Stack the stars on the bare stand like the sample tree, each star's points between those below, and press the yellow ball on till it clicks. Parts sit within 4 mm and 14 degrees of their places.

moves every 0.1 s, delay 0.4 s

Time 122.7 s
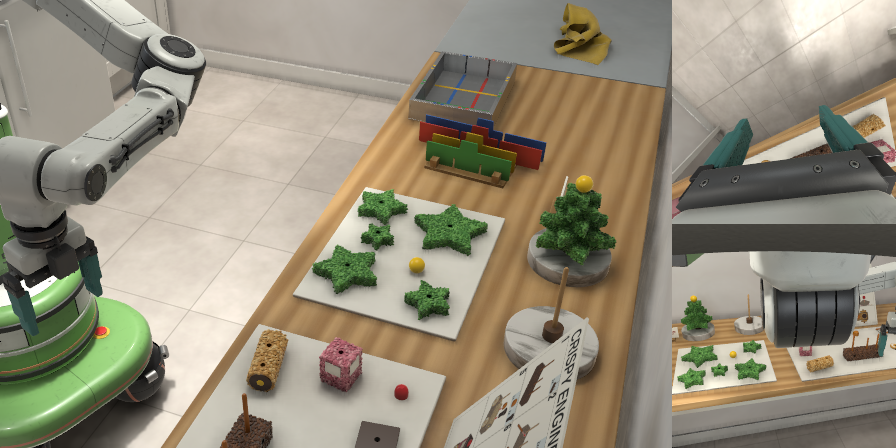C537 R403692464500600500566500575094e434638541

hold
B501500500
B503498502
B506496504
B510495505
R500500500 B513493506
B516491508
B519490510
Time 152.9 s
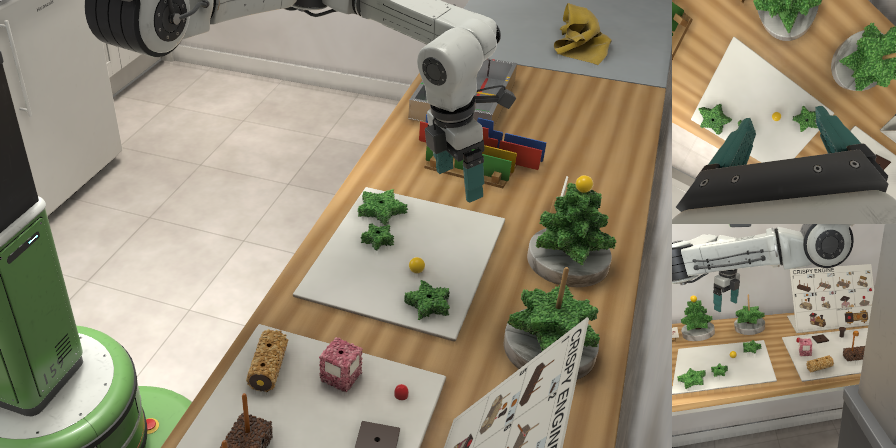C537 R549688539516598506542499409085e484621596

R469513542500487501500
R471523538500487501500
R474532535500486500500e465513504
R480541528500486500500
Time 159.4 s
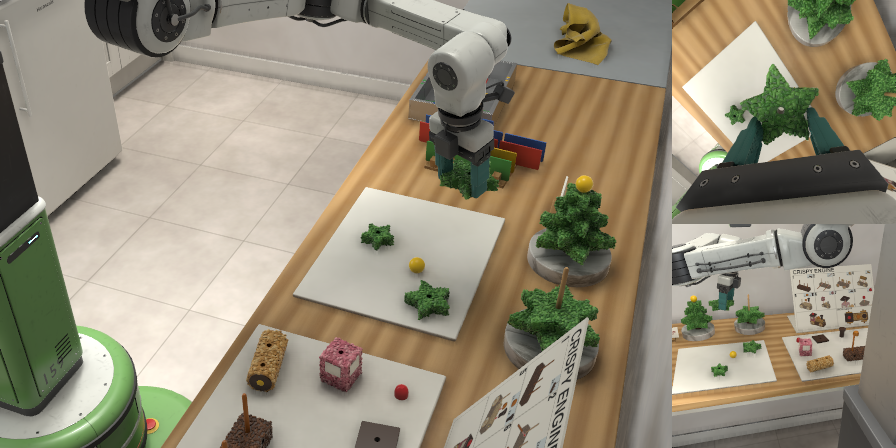C537 R554688533512599512567501426062e493623589

R532500452500506499500
R531501455500505499500
R528505460500503499500
R520510471
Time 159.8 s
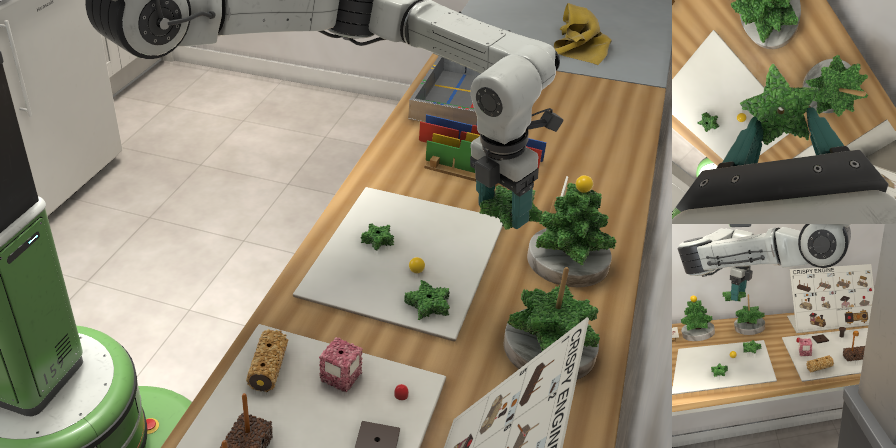C537 R567688513513599511560500420062e508624571

R511513485
R504511496
R501505500
hold
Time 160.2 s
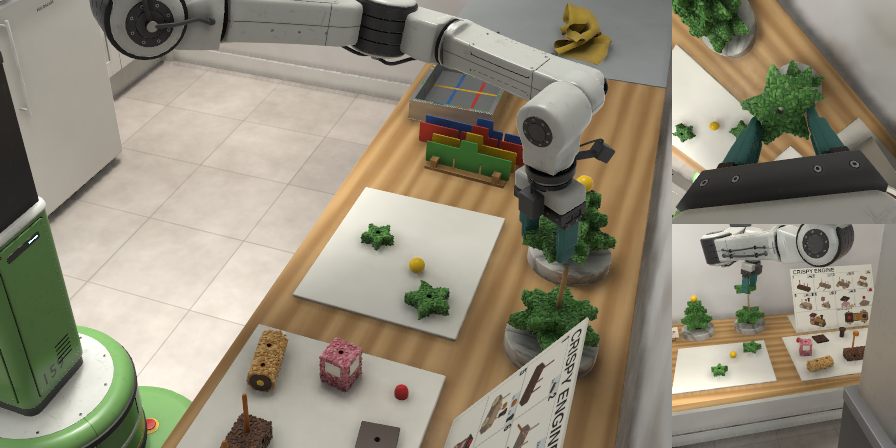C537 R580689493514599510555500416062e518623550

hold
R499501500
R499502500
R499504500
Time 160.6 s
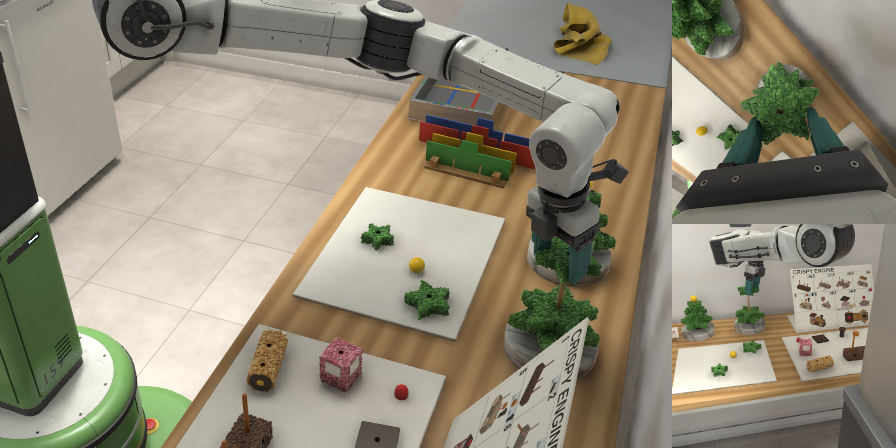C537 R583693489515598510554500416062e519625544

R499506500
R500507500
R500507500500501500500
hold
R500501500500500500500
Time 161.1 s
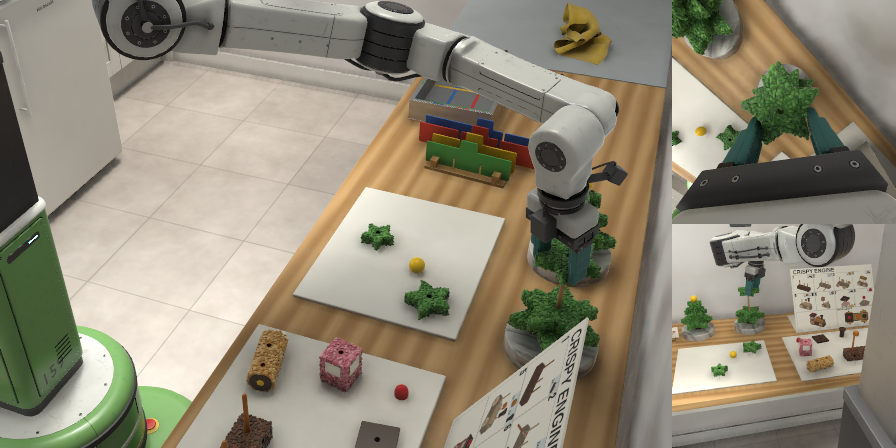C537 R583694489515598510554500416062e519626544

hold
hold
hold
R500501500
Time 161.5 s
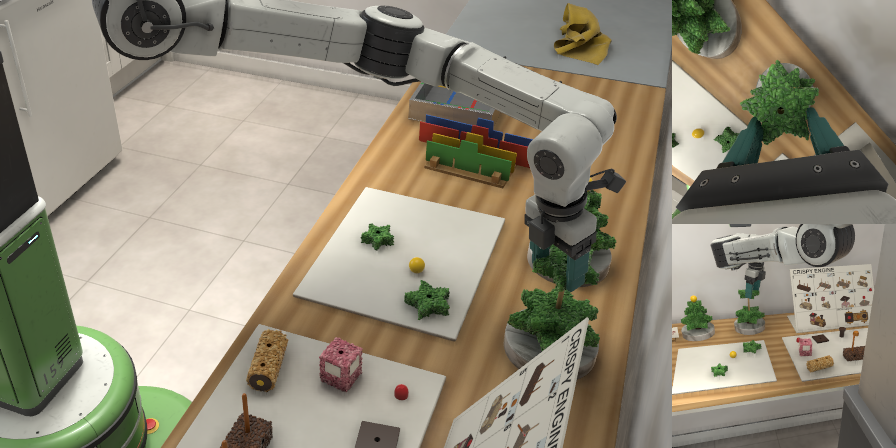C537 R583697489515598509554500416062e519627544

R500506500
R499512500
R499519500
R500524500e499509494
R500528500
R500528500
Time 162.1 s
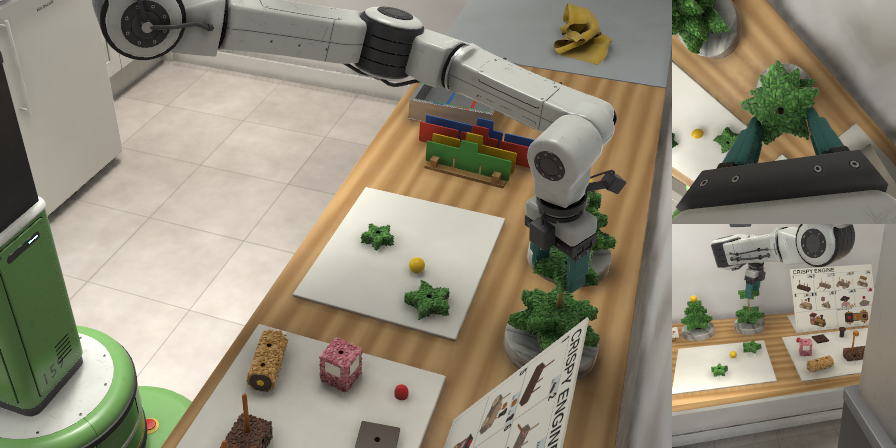C537 R583698489515598509554500416062e519628543

R499522500
R499514500
hold
R500501500
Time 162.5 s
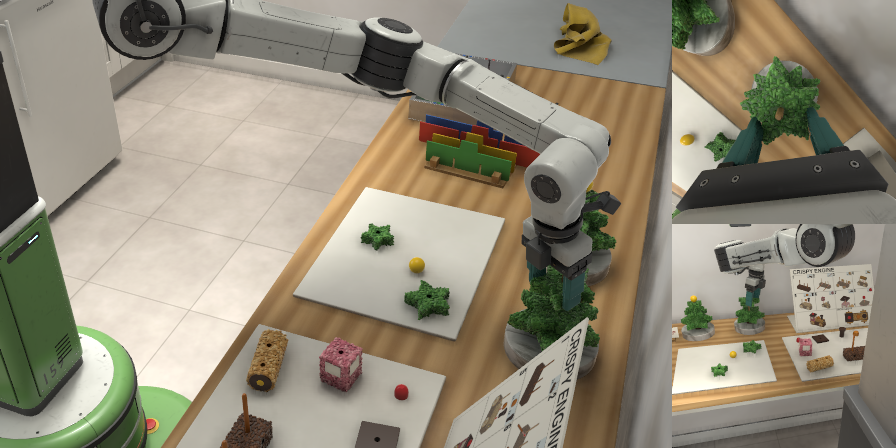C537 R583708489515598509554500416062e518632541

hold
hold
R500500500500500500512
hold
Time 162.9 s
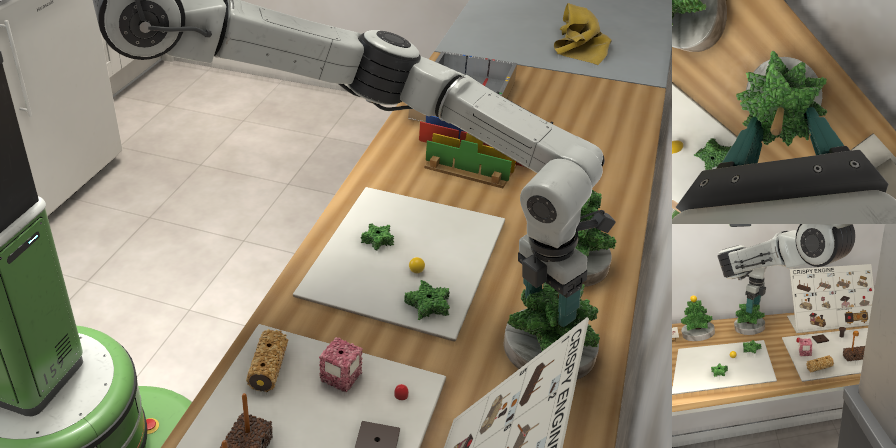C537 R583715489515598509554500416062e517636539

hold
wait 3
R500495500
R500486500
R500472500
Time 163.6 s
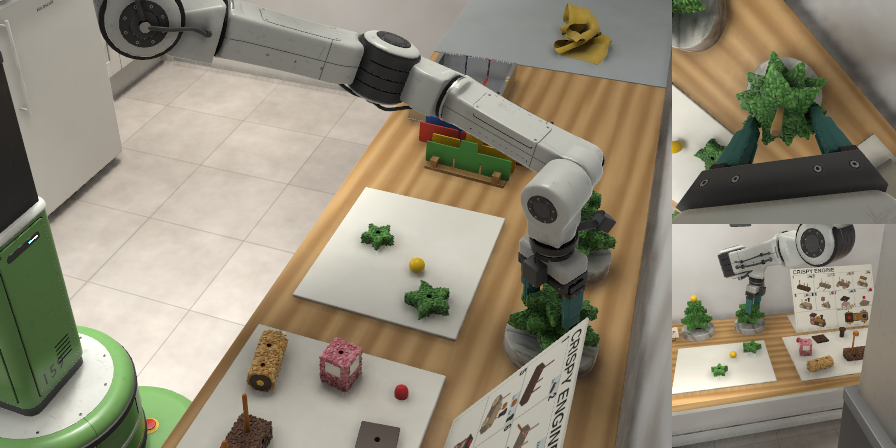C537 R583715489515598509554500416074e517636539

R499459500
R494453503e503475517
R484453508e499475526
R471462514500501500500e493482535
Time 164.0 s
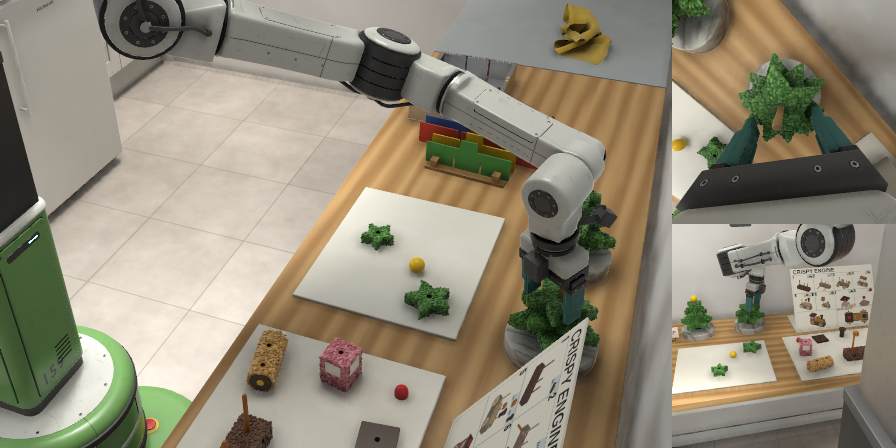C537 R583711489515598509554500416074e517635540

R460476519500502501500e486490542
R452490522500502501500
R450497523
R449503524500501501500
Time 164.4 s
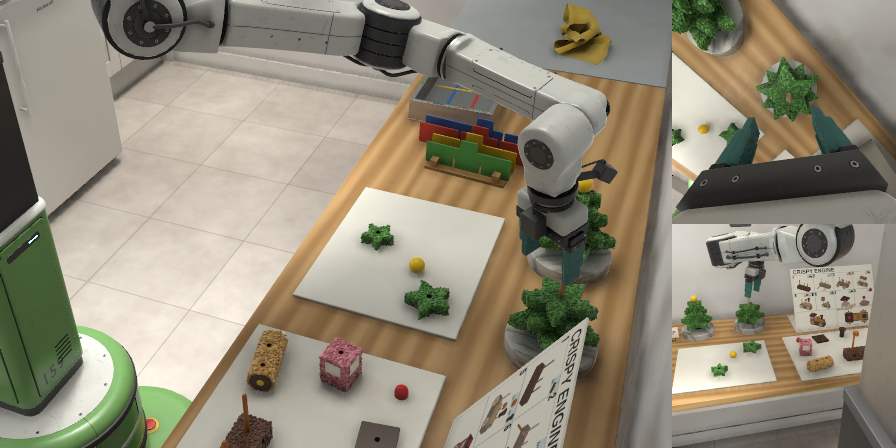C537 R578692491515598509554500416074e518625548

R450509524500502501500
R453517522e474510532
R457528520500501501500e475514525
R465538516500501501500
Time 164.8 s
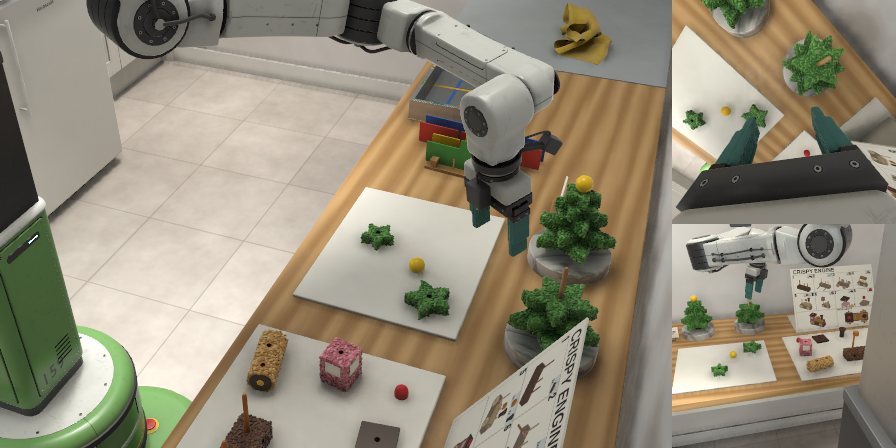C537 R559688501516598509552500414074e511623566

R474546512500502500500
R483550507
R490549504500501501500
R496542502500501501500
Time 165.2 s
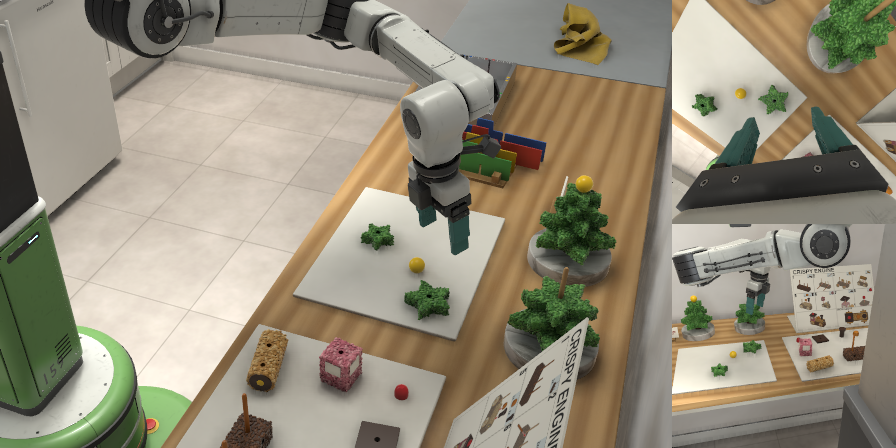C537 R540697510515598509550500413074e500628580

R498530501
R499517500
R500507500
hold
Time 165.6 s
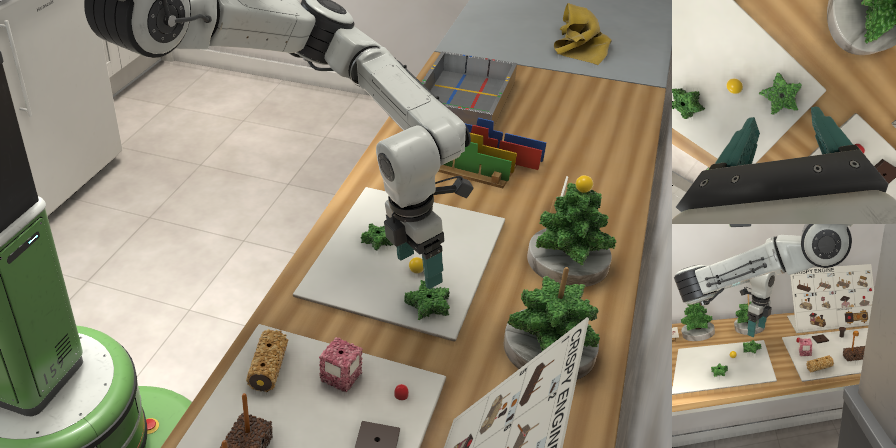C537 R533717513515599508548500412074e492639582

hold
R502509501500500499496
R503518502
R504522502
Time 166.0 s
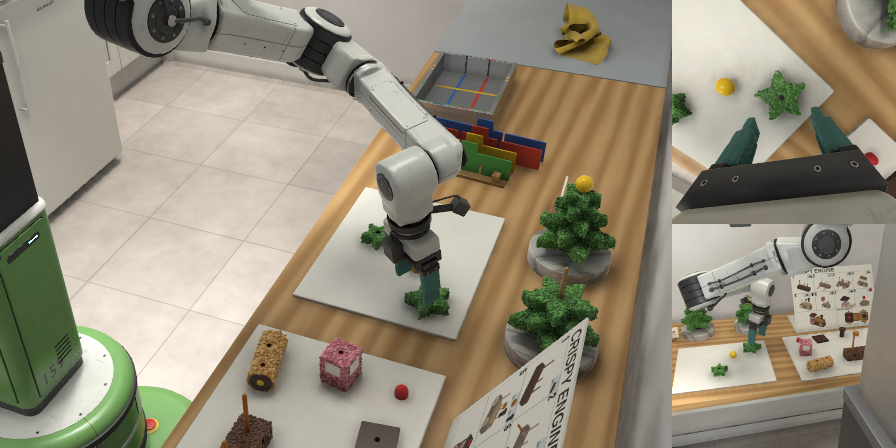C537 R533724513515599508548500412074e491643581

R504519502
R503517502501500500496
R502514502
R501508501
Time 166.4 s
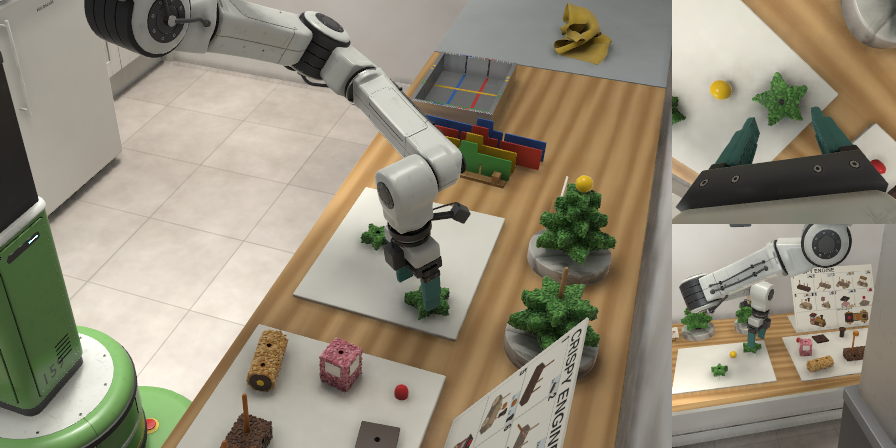C537 R534729514516598508548500412074e491645580

hold
R500500500
hold
R500500500500500500496
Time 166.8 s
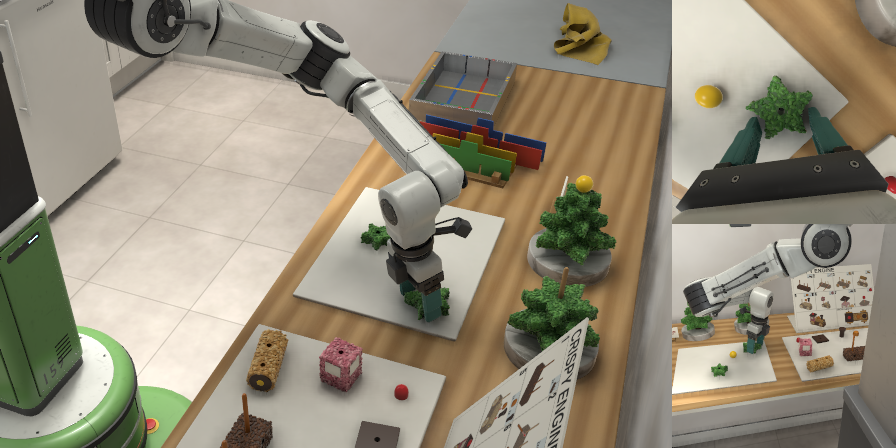C537 R535736515515598509548501412066e490648578

hold
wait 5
R500499500500500500496
hold
R500499500500500500496
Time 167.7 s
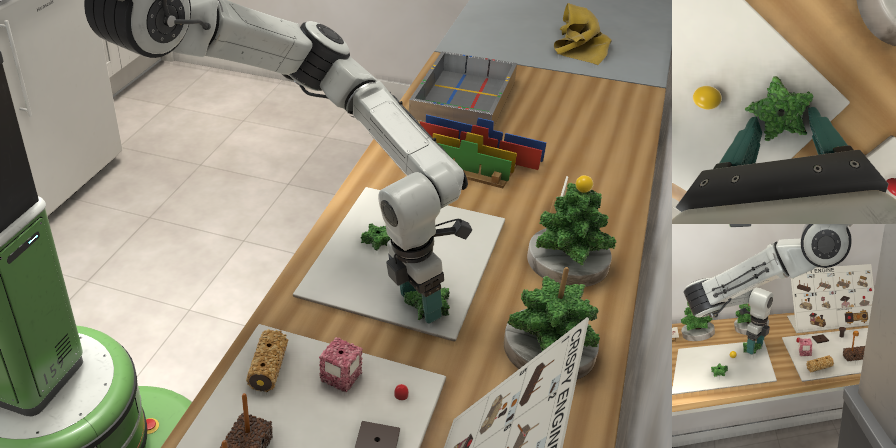C537 R536736515515598509548500412065e490649578

hold
R500500500500500500496
hold
R499500499499500500496
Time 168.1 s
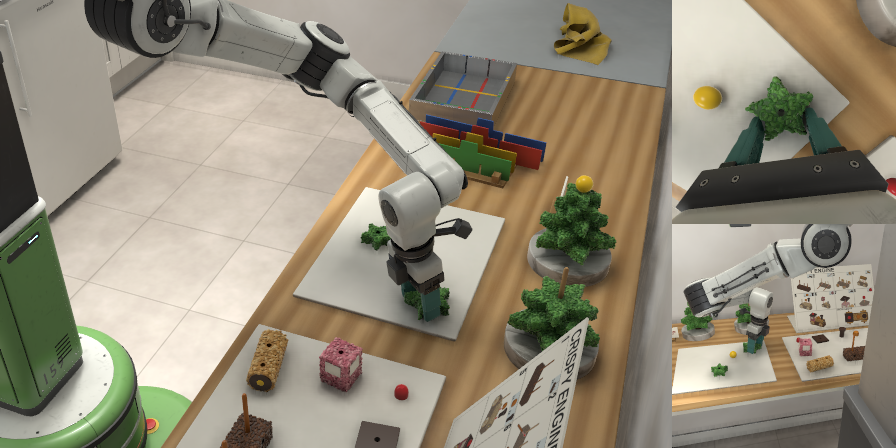C537 R536736515515598509548500412056e490649578

R499499499
R500492500500500500506
R500483500
R500470500500503500506
R500460500500506500500
R501453499500509500500
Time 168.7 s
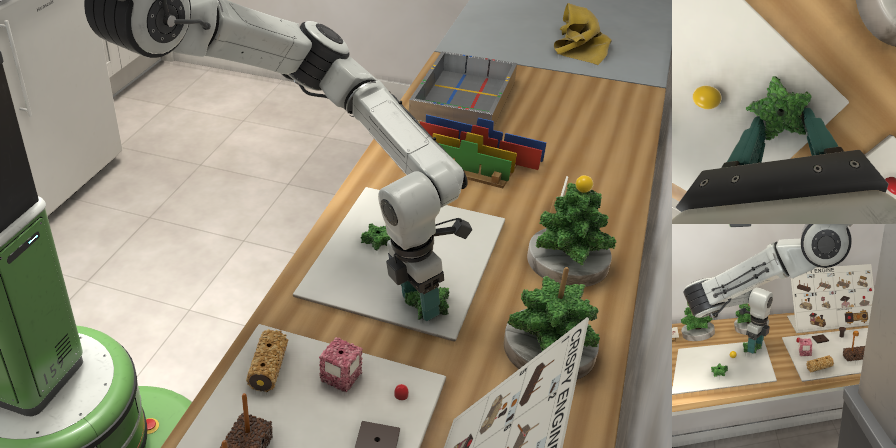C537 R535736515515598508548500412054e490649578

R503449498500511500500
R507448496499511500500
R512450494500511500500
R520454490500511500500
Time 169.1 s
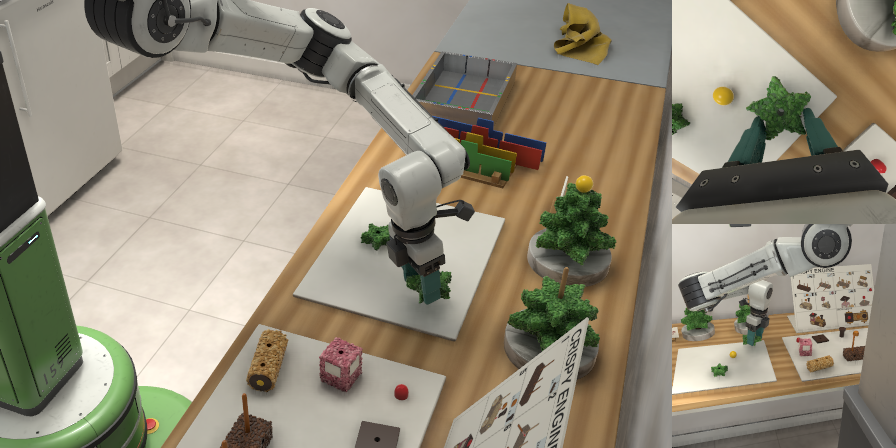C537 R536724515516598508544500410053e491642581

R527459487500511501500
R536469484500511501500
R542479481500511500500e524484476
R545489479500511499500
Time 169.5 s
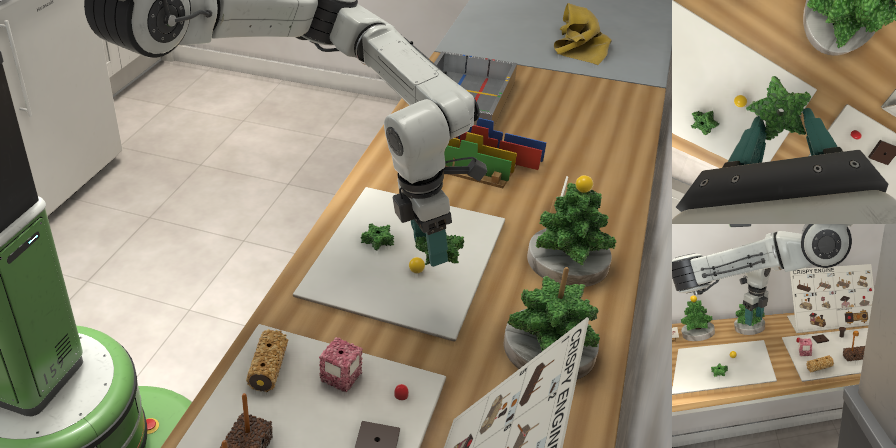C537 R539703513517598505529499404053e495629584

R547494478500511499500
R548499478500511500500
R547501478500510500500
R541506481500507499500
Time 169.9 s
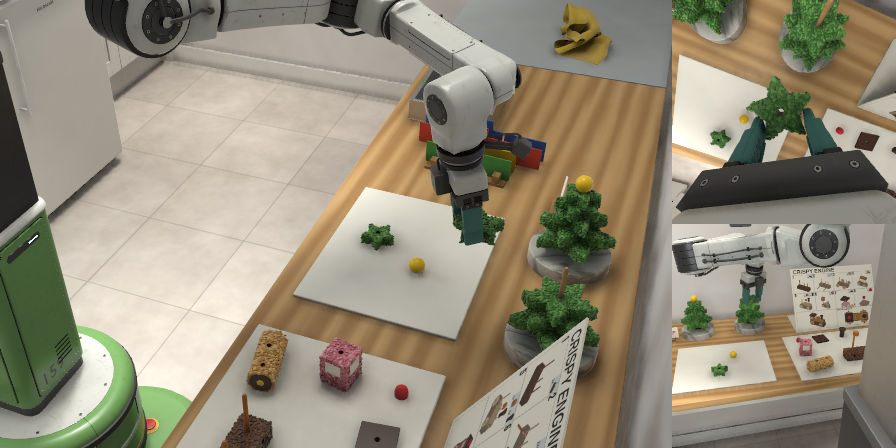C537 R553689506516599502513500401053e504621577

R533510485e513503470
R520513491500501499500
R509513496
R502509500
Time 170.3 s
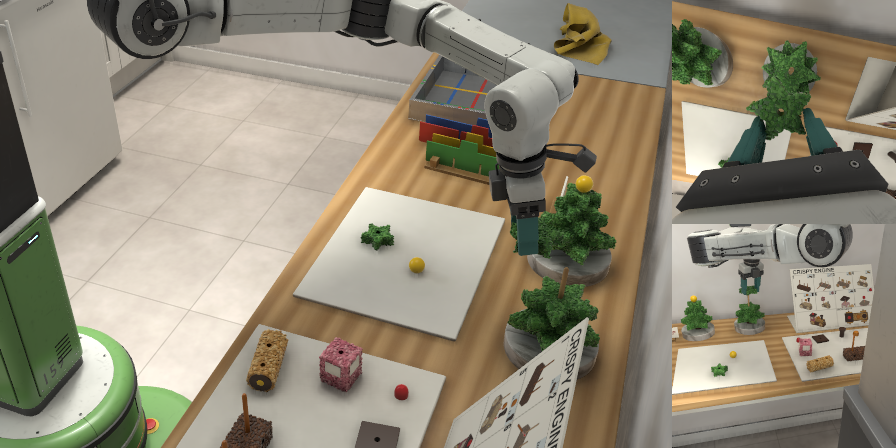C537 R573688496516599499497500400053e513620562

hold
hold
hold
hold
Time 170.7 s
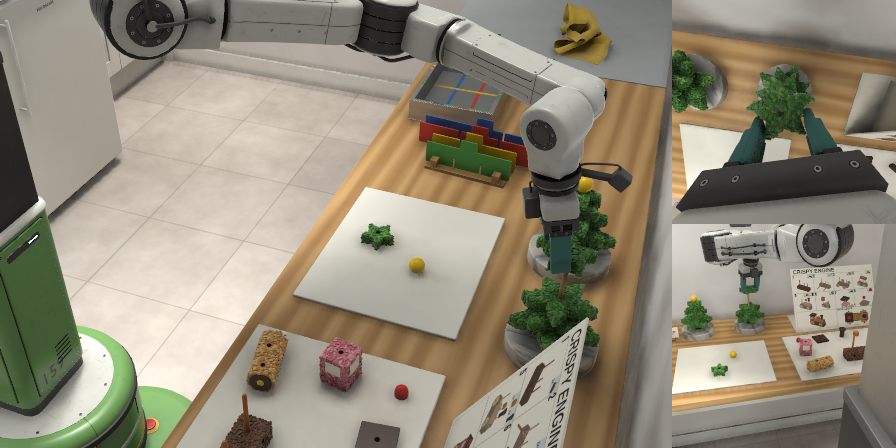C537 R583692492517599499493500400053e517622552

R500501500
R500502500
R500504500
R500505500
R500506500
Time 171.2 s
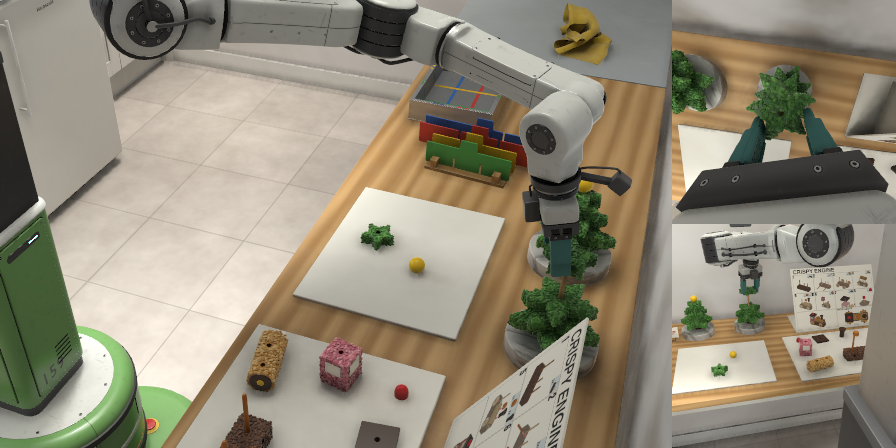C537 R583693492517599499493500400053e517623552

R500506500
R500504500
hold
hold
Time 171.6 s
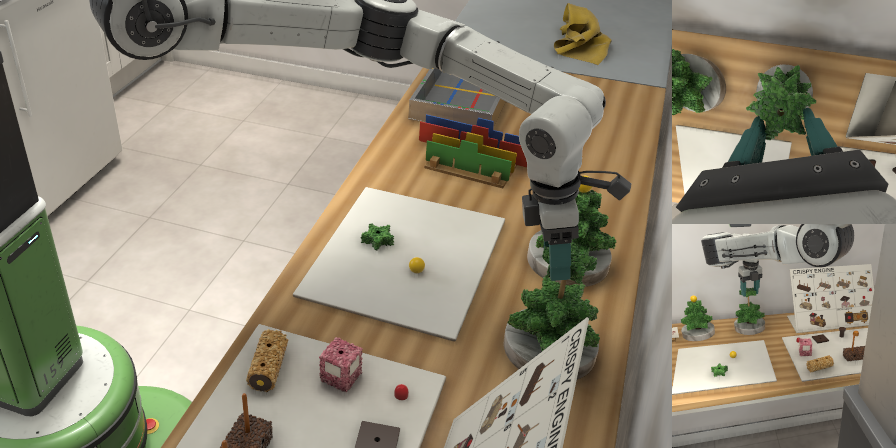C537 R583695492517599499493500400053e517624552

R500506500
R500513500
R500522500
R499525500
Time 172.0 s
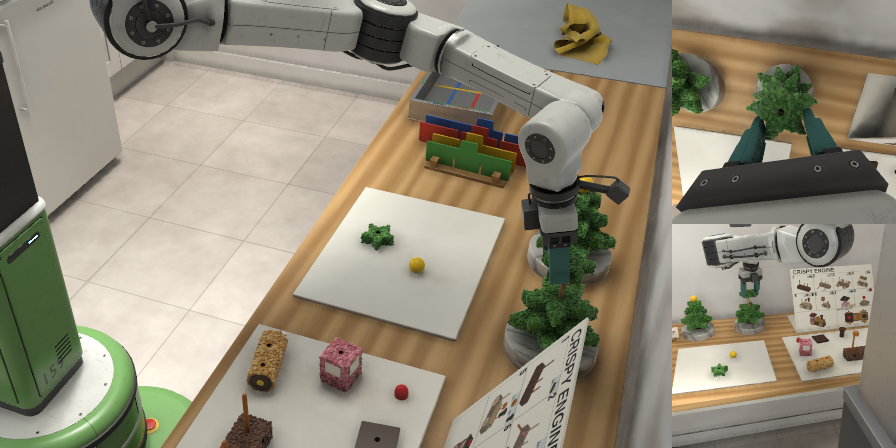C537 R583697492517599499493500400053e517625552

R499522500
R500514500
R500506500
hold
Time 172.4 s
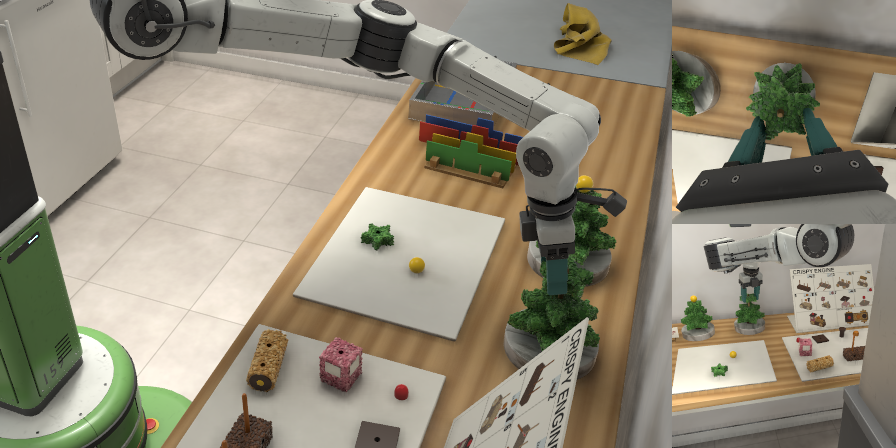C537 R583704492517599499494500400053e516628551

hold
hold
R500500500500500500511
hold
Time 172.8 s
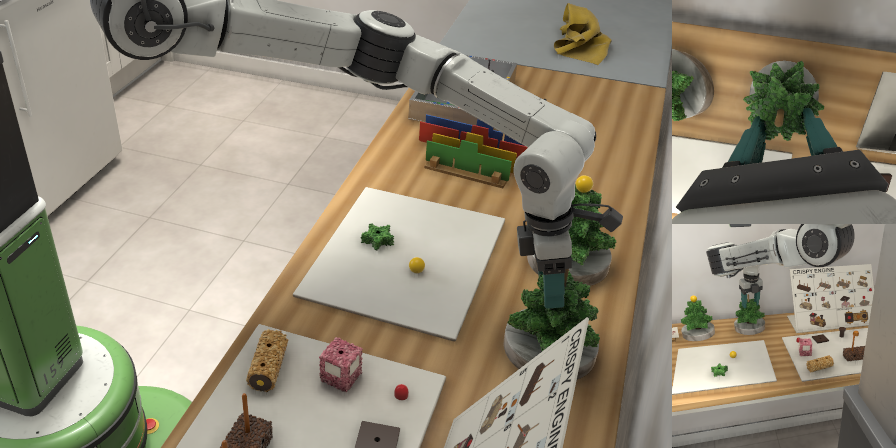C537 R583709492517599499493500400053e516632549

hold
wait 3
R499495500
R499486500e502491503
R499474501e502482508
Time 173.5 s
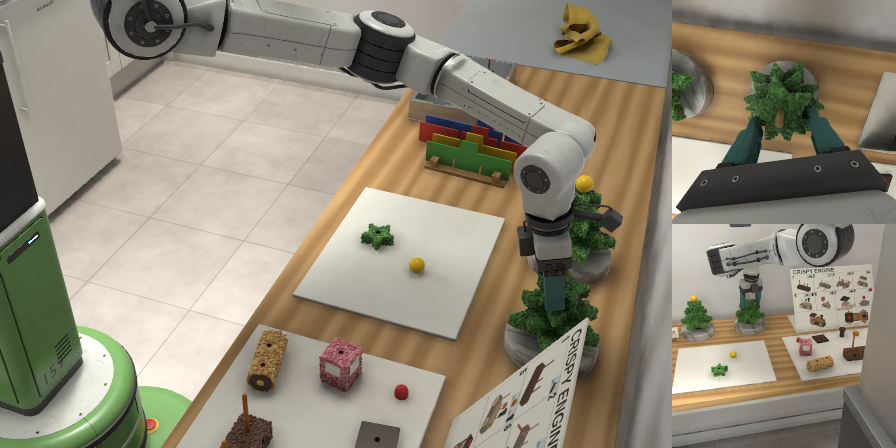C537 R583709492517599499494500400064e516632549

R497462503500499500500
R489459511500496500500
R478463521500492500500
R469474530500490500500
